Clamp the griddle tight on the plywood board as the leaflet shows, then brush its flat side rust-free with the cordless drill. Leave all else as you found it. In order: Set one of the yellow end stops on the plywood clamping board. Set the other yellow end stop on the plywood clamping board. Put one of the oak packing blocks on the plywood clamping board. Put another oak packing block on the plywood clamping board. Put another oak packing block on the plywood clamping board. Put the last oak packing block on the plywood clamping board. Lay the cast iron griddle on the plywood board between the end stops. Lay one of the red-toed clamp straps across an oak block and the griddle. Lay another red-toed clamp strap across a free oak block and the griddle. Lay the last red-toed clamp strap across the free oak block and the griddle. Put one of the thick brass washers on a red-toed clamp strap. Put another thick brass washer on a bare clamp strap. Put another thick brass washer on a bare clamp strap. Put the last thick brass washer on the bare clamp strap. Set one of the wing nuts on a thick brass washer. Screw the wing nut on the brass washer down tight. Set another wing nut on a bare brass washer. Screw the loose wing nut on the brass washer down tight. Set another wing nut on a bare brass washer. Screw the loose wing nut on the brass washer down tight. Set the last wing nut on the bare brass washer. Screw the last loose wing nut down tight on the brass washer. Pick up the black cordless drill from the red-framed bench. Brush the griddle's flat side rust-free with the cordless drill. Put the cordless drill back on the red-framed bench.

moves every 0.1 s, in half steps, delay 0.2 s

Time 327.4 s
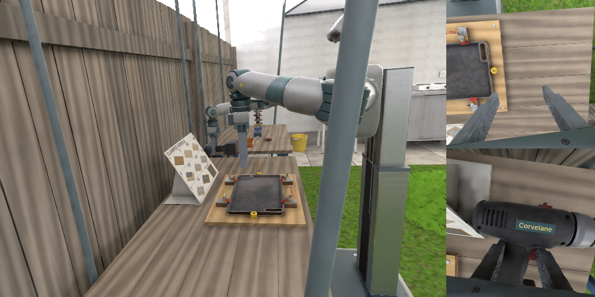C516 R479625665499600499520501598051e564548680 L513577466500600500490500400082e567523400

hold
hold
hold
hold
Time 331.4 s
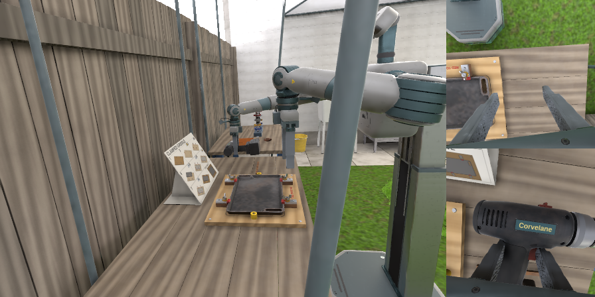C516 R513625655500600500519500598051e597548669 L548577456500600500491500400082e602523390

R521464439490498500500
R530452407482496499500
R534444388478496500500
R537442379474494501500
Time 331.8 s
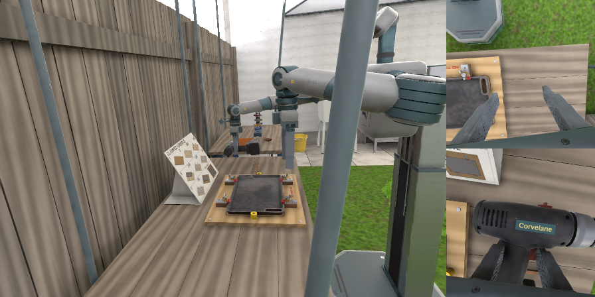C516 R514624652499600498519502598051e598548670 L547577456500600500491500400082e602523390

R536440375472494501500
R538440373472494501500
R538438373472494501500
R538440373472494501500
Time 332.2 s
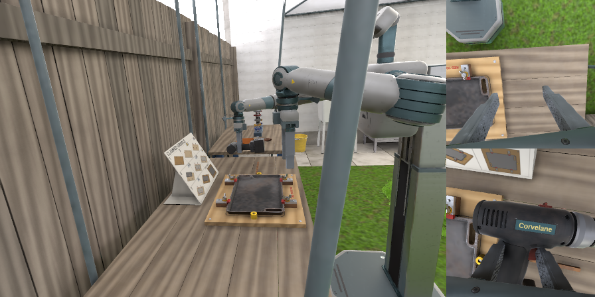C516 R518617634498599484517516597051e601549673 L548577455500600500491500400082e602523390

R538440373472494501500
R534440372470494501500
R531440370469494499500
R527440369465494500500
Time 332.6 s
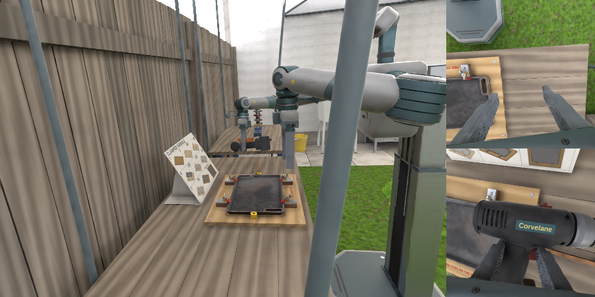C516 R524610614496595469513531594051e602550674 L548577455500600500491500400082e602523390

R523442368465496500500
R518442365462496501500
R514442363460496501500
R508444364458496502500
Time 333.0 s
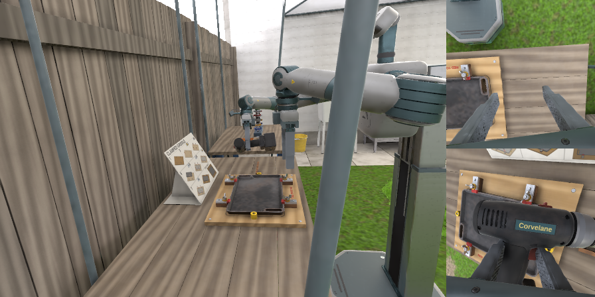C516 R527602593495588452510548587051e602554672 L548577455500600500491500400082e602523390

R503444363456496502500
R500446364455498500500
R494446365453498500500 L503496504
R492446365451498501500 L491484520
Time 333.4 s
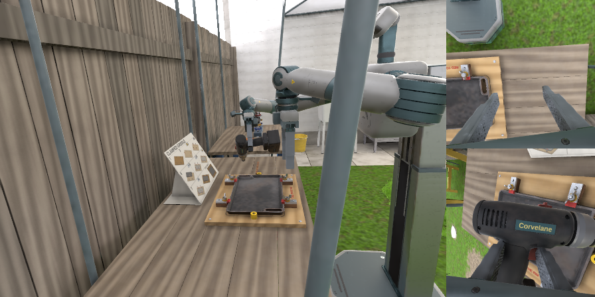C516 R528595571495575434507566574051e599560666 L548577455500600500491500400082e602523390

R488448366449498501500 L479472542
R488446366449500501500 L462456570
R486448368449500499500 L449446591
R486446368449500499500 L441444602
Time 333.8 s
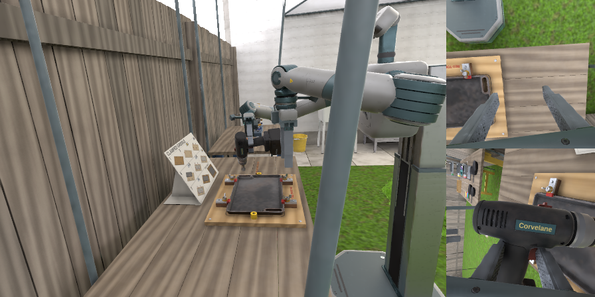C516 R526588547495552415504585552051e595572654 L545575459500600500491500400082e596521394

R486446368449498499500 L438446607
R488450370449498499500 L439454609
R489458374451500501500 L437460609e410466600
R491486396457500500500 L439470609
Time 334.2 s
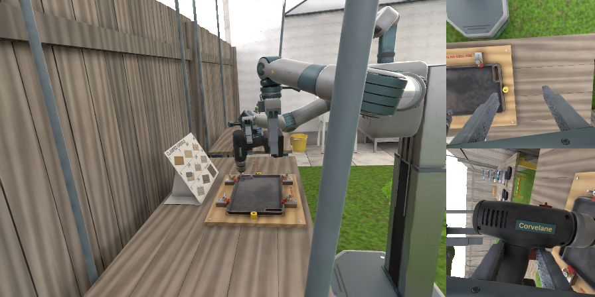C516 R524582529496530405503595530051e594581642 L537568472500600500491500400082e584518403

R493514420467500498500 L439478609
R499536451479500498500 L440486606
R502542475 L438492607
R504530489 L440496605
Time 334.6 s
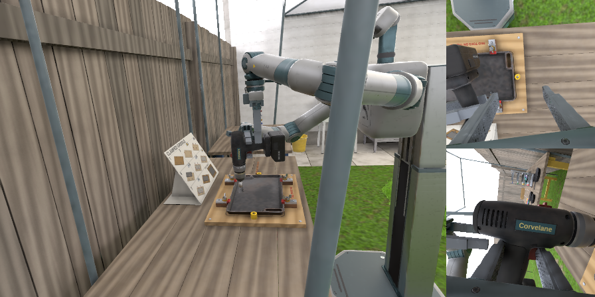C516 R521581510497506400502600506051e595594622 L525563491500600500491500400082e568512423

R506512497 L443500602
L450502593
L457502577
L473500552
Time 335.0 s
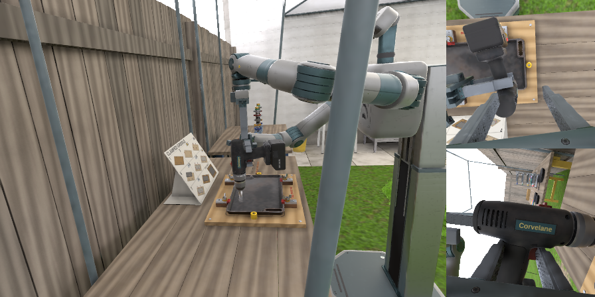C516 R521587508496503400502600503051e596596619 L515563507500600500491500400082e559512439

L487498529
hold
hold
hold
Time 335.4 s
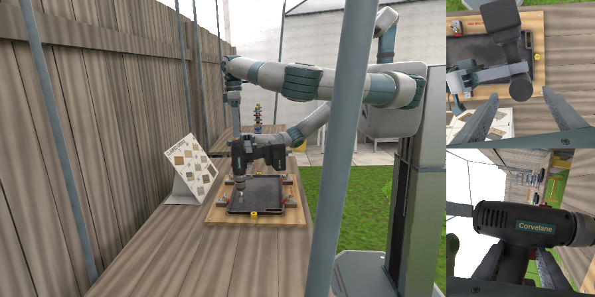C516 R521588508496503400502600503051e596596619 L510563515500600500491500400082e557512445

hold
R503490504498500498500
hold
hold
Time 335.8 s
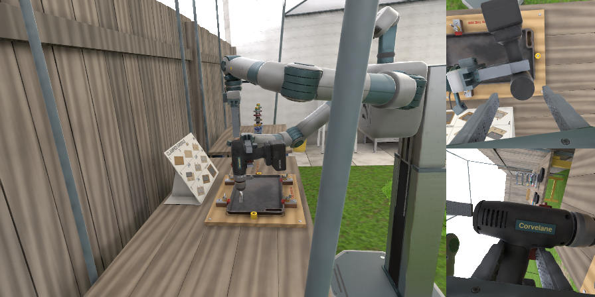C516 R521587507496503400502600503051e596596619 L510563515500600500491500400082e557512445

L507494503
hold
hold
L505496503
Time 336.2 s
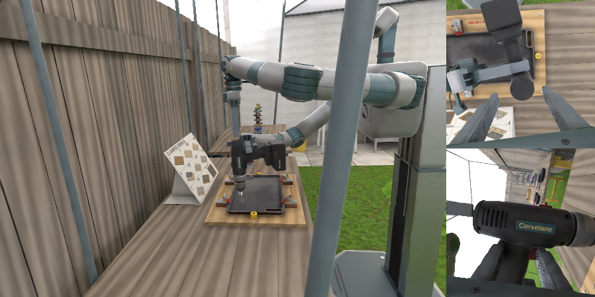C516 R521587508496502400501600502051e596596619 L510563515500600500491500400082e557512445

hold
R504490501497500496500
hold
hold
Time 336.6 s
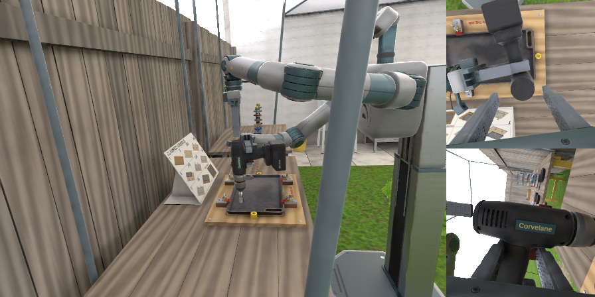C516 R521587508496502400501600502051e596596619 L510563515500600500491500400082e557511445

hold
L504516499
L501538496
R505492503500500500500 L501562494e497532494
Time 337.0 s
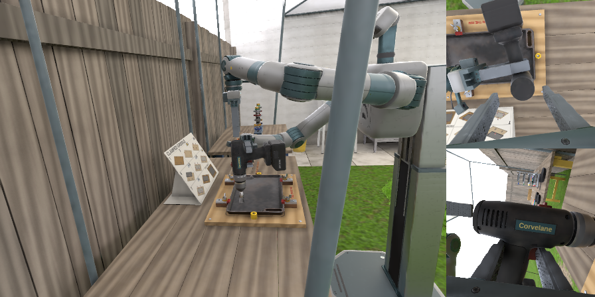C516 R521587507496501400502600501051e597597618 L510563515500600500491500400082e557511445

L501576496e495538497
L504584499e497542494
R504490501 L504586501
L505588503
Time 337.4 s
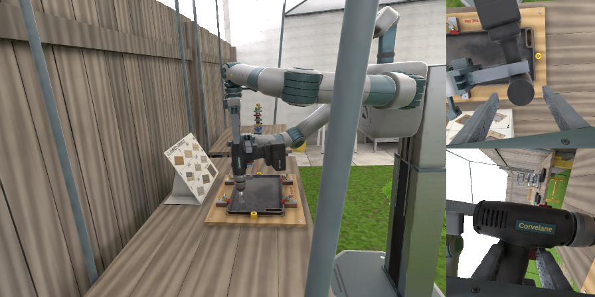C516 R521587507496502400501600502051e597597618 L509571514500600500491500400082e556515444

L504588501
L504586501
L504582501
L504566501
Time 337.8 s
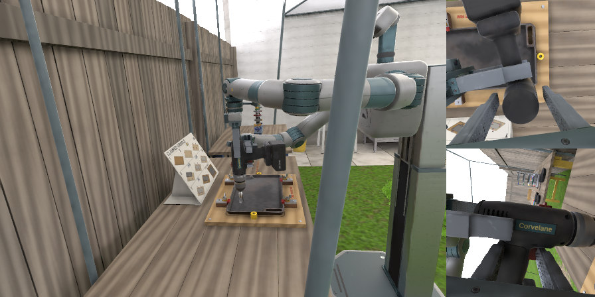C516 R521587507496502400501600502051e597597618 L509587514500600500491500400082e556525443

L504550501
L504536501
L504528501
L504518501
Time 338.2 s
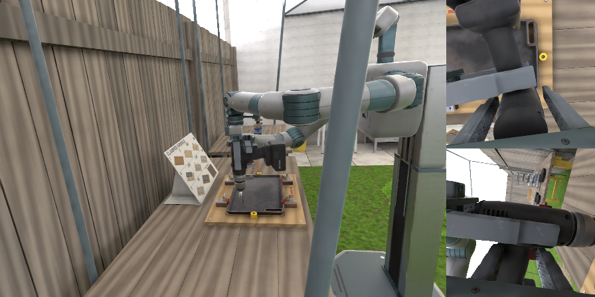C516 R521587507496502400501600502051e597597618 L509598514500600500491500400082e556529443

hold
hold
L505498503500500500460
L505496503500500500460
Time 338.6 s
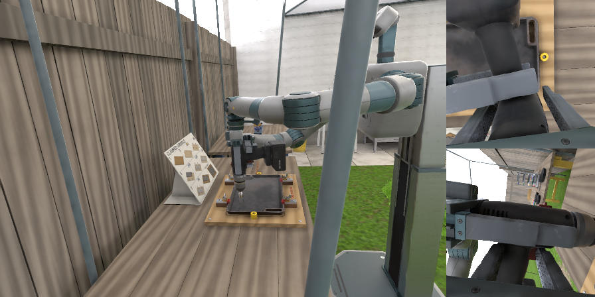C516 R521587507496502400501600502051e597597618 L509602514500600500491500400082e556531443

L505496503500500500460
L504496501500500500460
R502492502 L502496500500500500490
R495496495 L495500493500500500490e496496509
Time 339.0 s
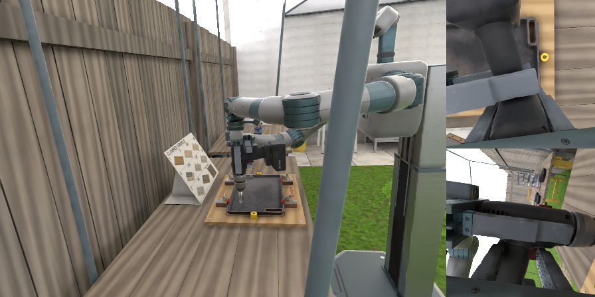C516 R521587507496502400501600502051e597597618 L510602514500600500491500400057e556532443

R485500486 L485506486500500500490
R478504480 L478508480
R476506478 L475510476
R475506476 L473512474
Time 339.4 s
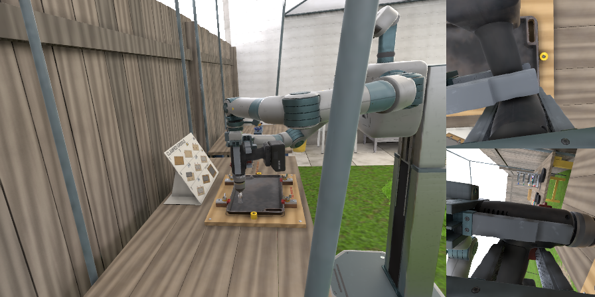C516 R519588506497501400501600501051e595595615 L508603513500600500491500400057e556531442

R476506478 L475512476
R481506483 L480510481
R488504490 L488510488498500500500
R495502495 L495512493
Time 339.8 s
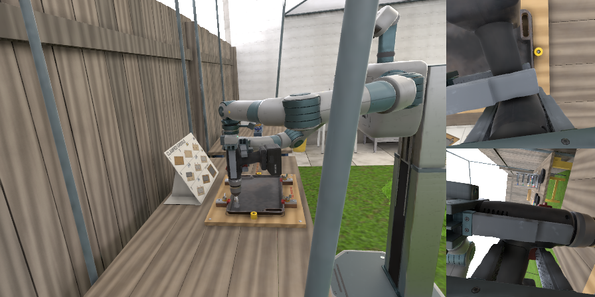C516 R515590503497501400501600501051e593594610 L504605510500600501490501400057e556532442

R500500500 L500514498
R502498502 L502516500
L502516500
R504494501 L504518499
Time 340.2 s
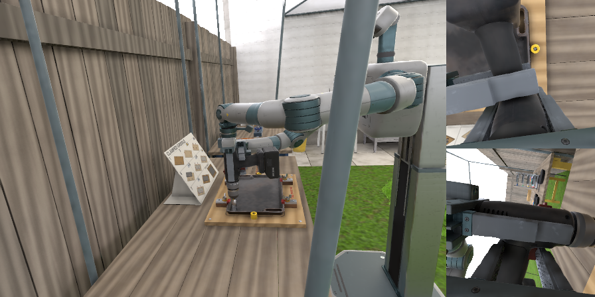C516 R513593501497501400501600501051e592593607 L502607508500600500490500400057e556533442

hold
L502518500
hold
hold
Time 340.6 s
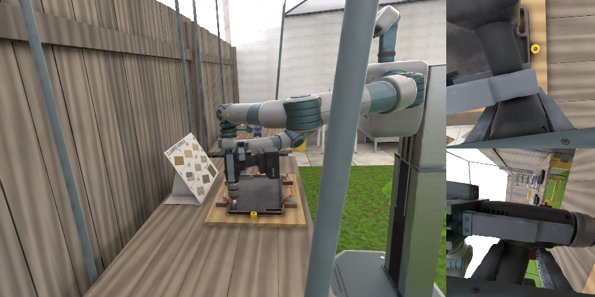C516 R513593501497501400501600501051e592592606 L502607508500600500490500400057e556534442

hold
hold
hold
hold
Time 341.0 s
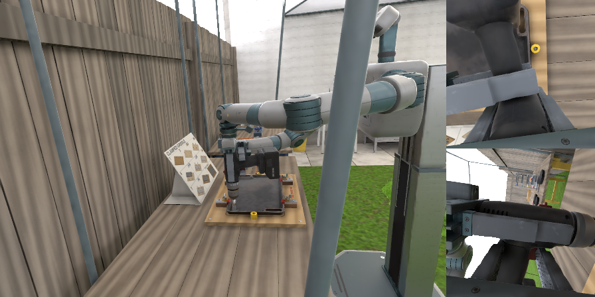C516 R513593501497501400501600501051e592592606 L502607508500600501490501401057e556534443

R521494494 L521518492
R539494489 L538518487
R556494486 L556518484
R567492486 L566518484
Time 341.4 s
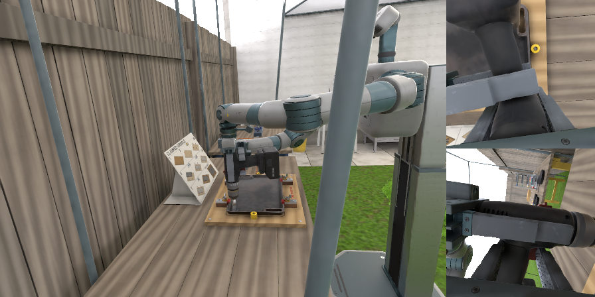C516 R513593501497501400501600501051e592593607 L502607508500600501490501401057e556534442

R571492487 L570518485
R571492489 L571518487e518502464
R571492489 L571518487e517504468
R571492489 L571518487e518502466
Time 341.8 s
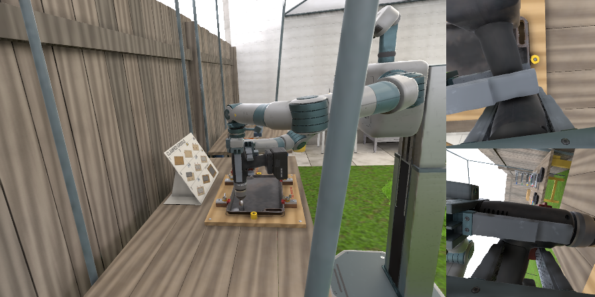C516 R523593498496502400501600502051e598599613 L512607505499600501490501400057e560534434

R573492489 L573518487e519508468
R569492489 L568518485
R552492493 L551518489
R532492496 L531516492
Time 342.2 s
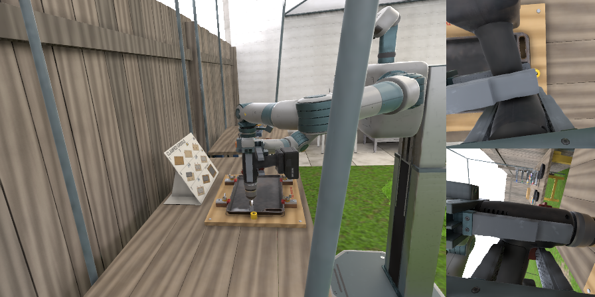C516 R533593497496502400501600502051e602603617 L521607504499600501490501400057e563534429

R514488499 L514504497
R507484503 L506492501
R508482521 L508488519
R511484539 L511488537
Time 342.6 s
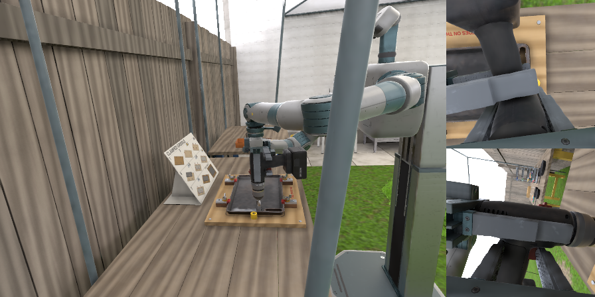C516 R539593496496502400501600502051e604605619 L527607503500600501491501400057e565534426

R513488540500500498500 L511496539
R511494528 L509506527
R506498513 L506516513
R501498504 L499520504
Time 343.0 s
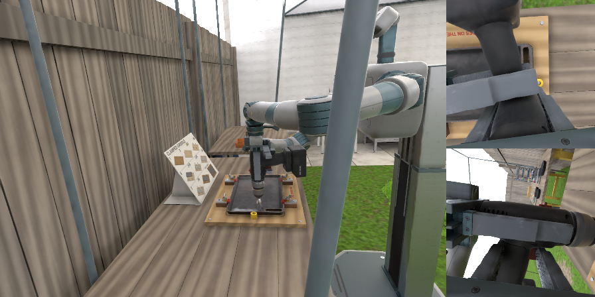C516 R539592499496501400501600501051e606605622 L528607506500600500491500400057e563533429

R483494505 L482518503
R463494509 L461518509
R445494512 L443518512
R435494514 L435518512
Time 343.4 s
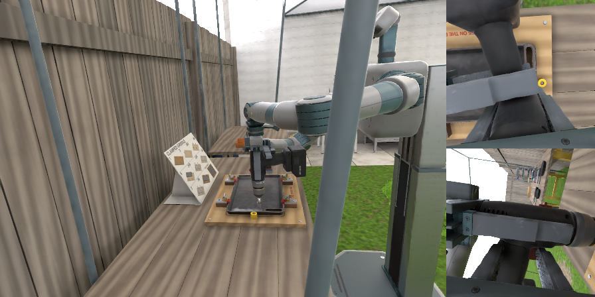C516 R539593501496501400501600501051e606605623 L528607508500600500491500400057e562534430

R433494512 L433518512e479508542
R435494512 L433518510e481504540
R435494512 L435518512
R435494514 L433518512
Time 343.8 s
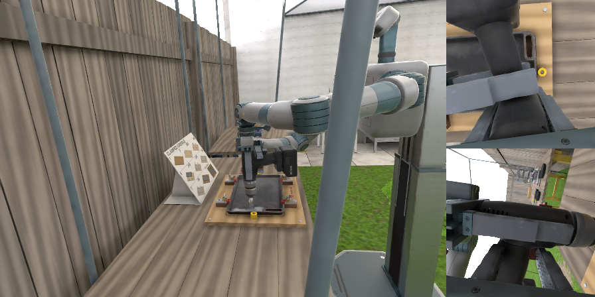C516 R530593503497501400501600501051e602602618 L518607510500600500490500400057e560534435

R433494514 L433518512
R438494517 L436518516
R457494534 L457518534
R483494554 L483518554
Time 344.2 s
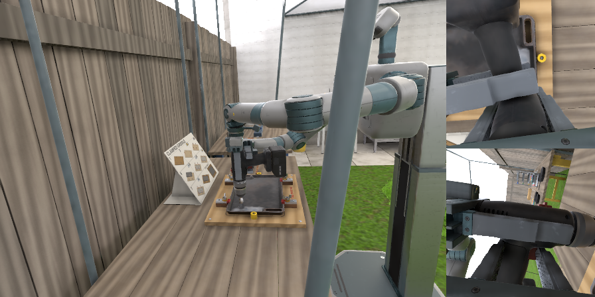C516 R519593504497501400501600501051e596597614 L508607511500600500490500401057e557534442

R503494573 L503518571
R513492583 L513518581e483510562
R515492585 L515518583e482510568
R517492582 L517518582e484510568
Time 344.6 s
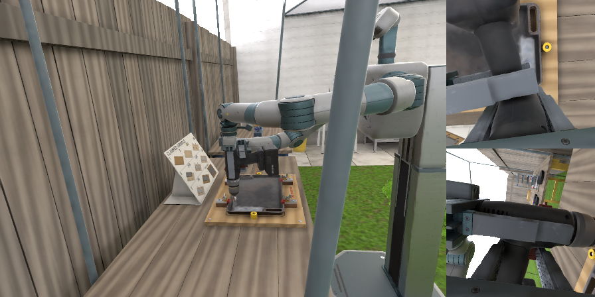C516 R514593511496501400501600501051e594595615 L503607518500600501490501401057e554535450

R517492582 L517518580e486510568
R517492582 L517518582
R517492584 L517518582
R517492584 L517518582
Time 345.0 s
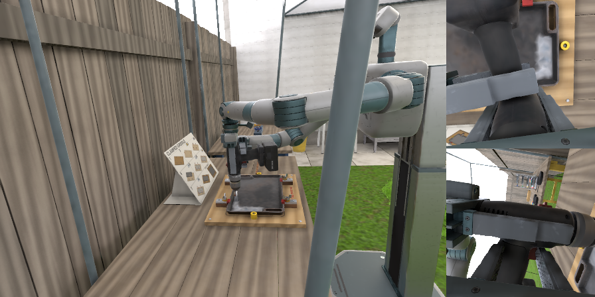C516 R517593526496501400501600501051e599596627 L505607532500600500490500401057e551534462

R517492584 L517518582
R517492582 L517518582
R517492582 L517518582
R517492582 L517518582
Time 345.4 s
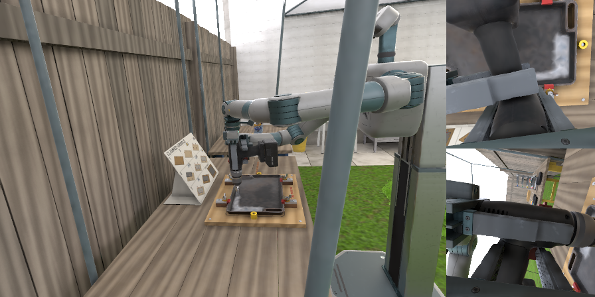C516 R519593537496501400501600501051e602596634 L507607544500600500490500400057e549535470

R517492582 L517518582e499510582
R517492582 L517518580e501508581
R517492582 L517518580e503510583
R517492582 L517518580e505512584
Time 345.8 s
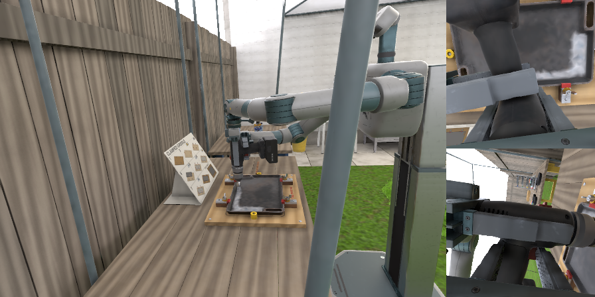C516 R521593552496501400501600501051e606596644 L510607558500600500490500400057e549535484

R517492582 L517518580e508510586
R517492582 L517518580
R517492582 L517518580
R517492582 L517518580
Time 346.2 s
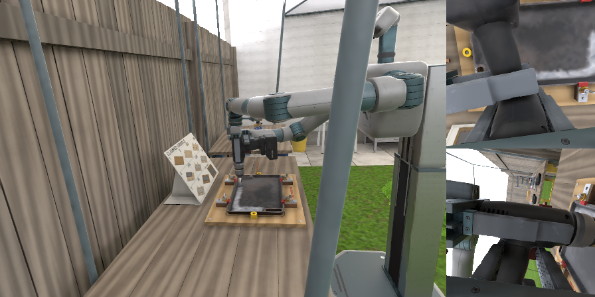C516 R523593563496501400501600501051e609596649 L512607570500600500490500400057e549535493

R517492582 L517518580
R518490576 L518518576
R524490555 L524518553
R529490527 L529518527
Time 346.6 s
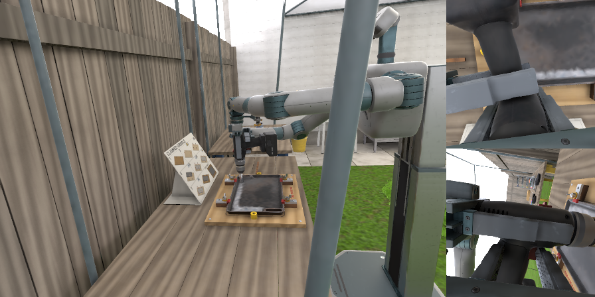C516 R526593577496501400501600501051e614594657 L515607584500600500490500400057e552535509

R536490506 L533518504
R535490490 L533518490
R523490467e508514490 L521518468
R507490448e493514473 L506518446
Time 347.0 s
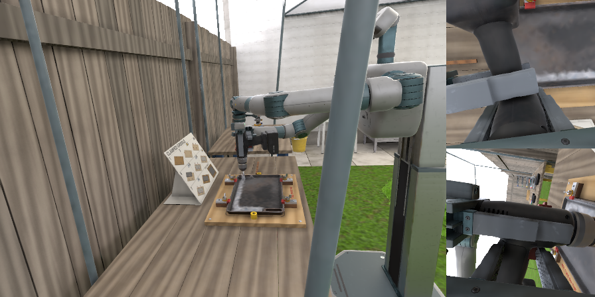C516 R530593583496502400501600501051e618595661 L519607590500600501490501401057e552536510

R495492428e479512461 L495518426
R490492421e472508460 L490518421
R493492438e479504471 L493518438
Re485500482 L497518464
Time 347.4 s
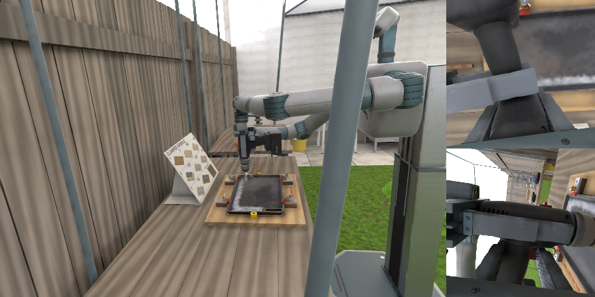C516 R532593577496501400501600501051e618597658 L520607584500600500490500401057e551536504

hold
hold
hold
hold
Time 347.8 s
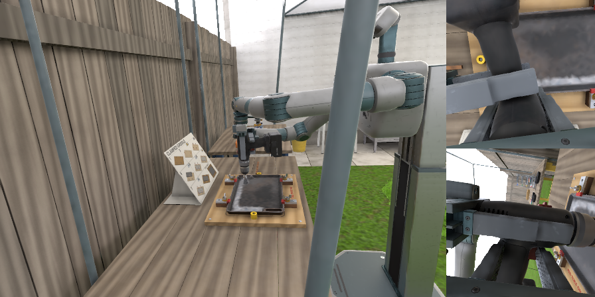C516 R530593569496501400501600501051e616598655 L519607576500600500490500401057e549536497

L501518496
hold
hold
R495492472 L495518472
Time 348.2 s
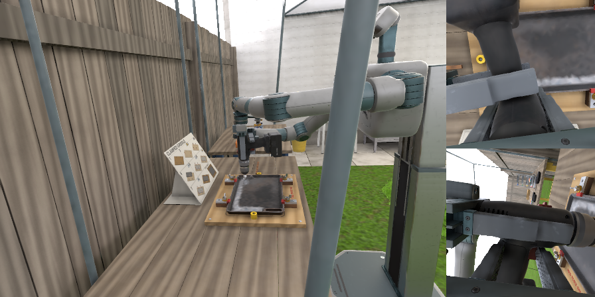C516 R530593569496501400501600501051e616598655 L519607576500600500490500401057e549536496

R490492447 L490518447
R486492425 L486518423e495508440
R487492415 L486518413e496508434
R486492413 L486518413e499504429
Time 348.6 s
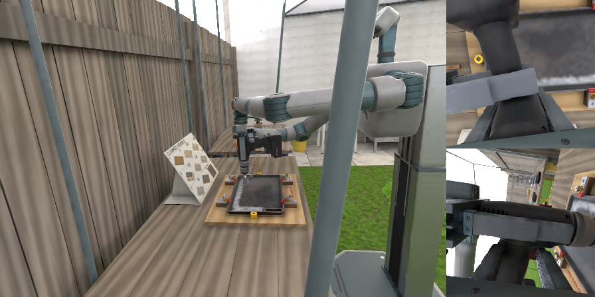C516 R530593567496501400501600501051e615598653 L518607574500600500490500401057e549536494

R487492415 L486518413
R487492417 L487518415
R487492417 L487518415
R489494417 L487518415
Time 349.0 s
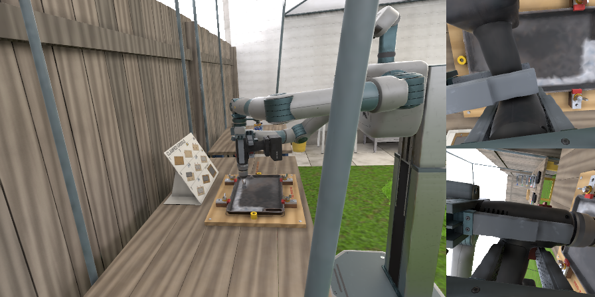C516 R527593554496501400501600501051e611599647 L516607561500600501490501401057e549535482

R488494415 L488518415
R488494415 L488518415
R486492415 L488518415
R487494417 L487518415e513504437
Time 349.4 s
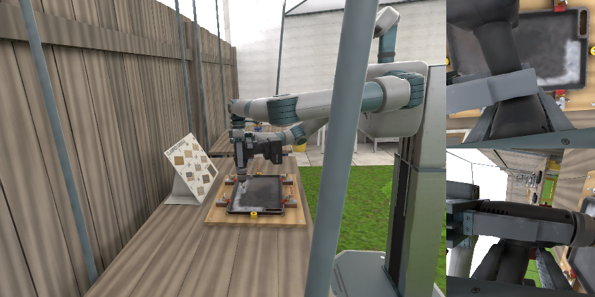C516 R525593539496501400501600501051e606599637 L513607546500600501490501401057e550535468

R487494417 L487518415
R487494417 L488518415
R487494417 L488518415
R487494417 L488516415
